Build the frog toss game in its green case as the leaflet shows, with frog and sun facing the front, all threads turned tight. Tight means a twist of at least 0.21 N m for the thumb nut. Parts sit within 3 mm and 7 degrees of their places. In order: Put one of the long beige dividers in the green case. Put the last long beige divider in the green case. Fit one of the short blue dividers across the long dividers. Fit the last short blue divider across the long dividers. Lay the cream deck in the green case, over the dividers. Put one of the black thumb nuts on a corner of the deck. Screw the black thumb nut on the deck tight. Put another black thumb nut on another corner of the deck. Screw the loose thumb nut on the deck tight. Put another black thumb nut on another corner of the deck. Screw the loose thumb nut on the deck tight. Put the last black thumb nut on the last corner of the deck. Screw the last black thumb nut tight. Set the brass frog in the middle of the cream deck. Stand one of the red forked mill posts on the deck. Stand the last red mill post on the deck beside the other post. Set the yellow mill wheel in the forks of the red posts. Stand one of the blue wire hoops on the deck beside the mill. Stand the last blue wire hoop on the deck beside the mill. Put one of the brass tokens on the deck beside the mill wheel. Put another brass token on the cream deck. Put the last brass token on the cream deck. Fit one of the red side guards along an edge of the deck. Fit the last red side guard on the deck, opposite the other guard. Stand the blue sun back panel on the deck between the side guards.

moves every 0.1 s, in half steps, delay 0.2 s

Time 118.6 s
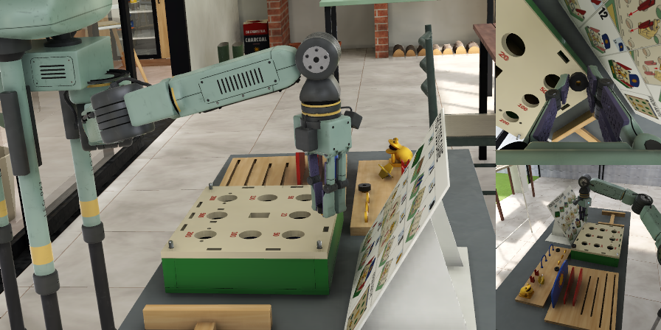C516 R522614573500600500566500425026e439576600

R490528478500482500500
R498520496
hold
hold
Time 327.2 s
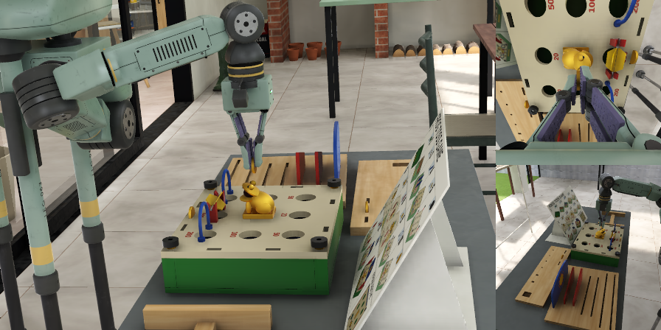C516 R491603610501600499402501518004e405567600

R398524459e395504535
R416548466e414528524
R438570476e433528522
R467570486e456506520
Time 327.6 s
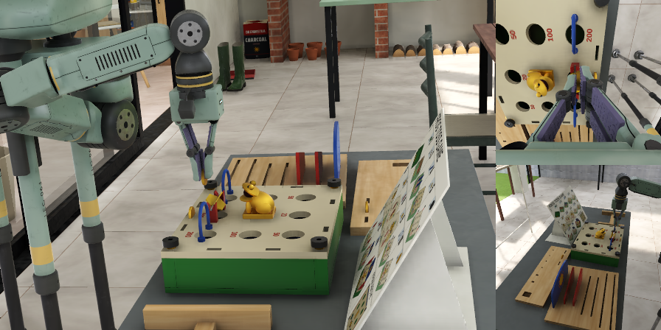C516 R469605602500600500402500518004e382569605

R489556496498502501500e481500511
R500530500
hold
hold
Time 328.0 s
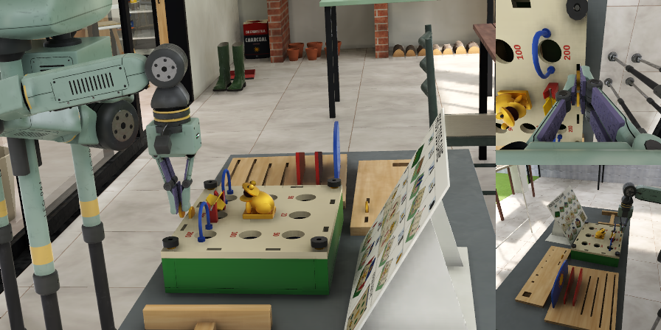C516 R461619599500600500402500518004e372572609

hold
R500508500
R499514498
R499518498
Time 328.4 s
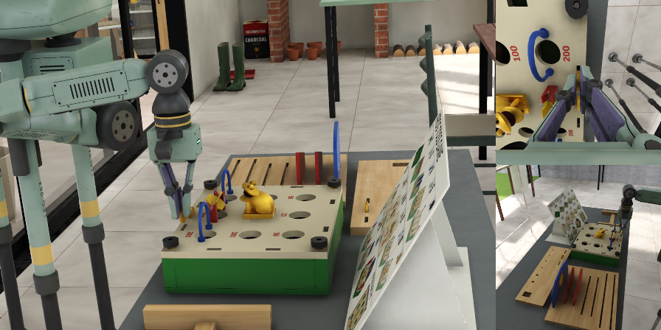C516 R461620599500600499402500519004e372573609

R500516500
R501516502
R500514500
R500510500
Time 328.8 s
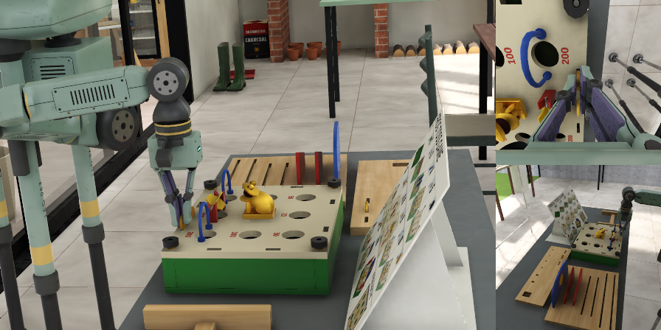C516 R461624598500600499402500519004e372574608

hold
R500500500
hold
R500500500500500500511
hold
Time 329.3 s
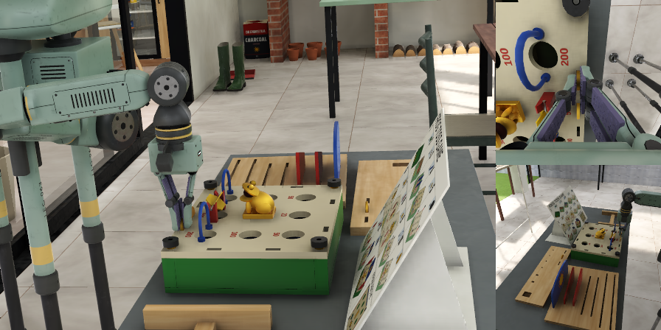C516 R461626598500600499402500519004e371575608

hold
hold
hold
hold
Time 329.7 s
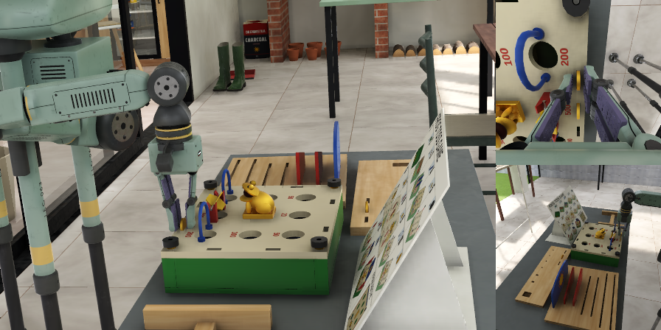C516 R461626598500600499402500519016e371575608

R500476500
R501450502500500500504
R511424506
R529412515
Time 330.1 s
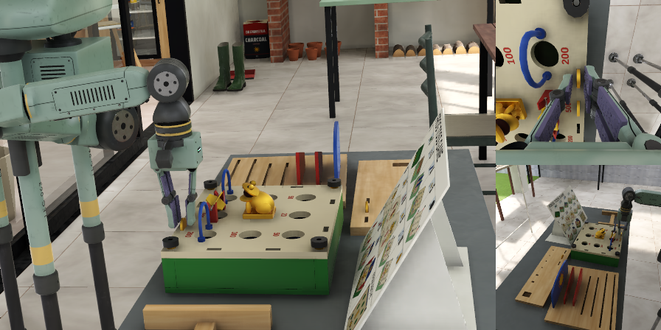C516 R461623598500600499402500519017e372574608

R558430531
R584456543500498500500e582474473
R596482551e599500461
R599496553e601502467
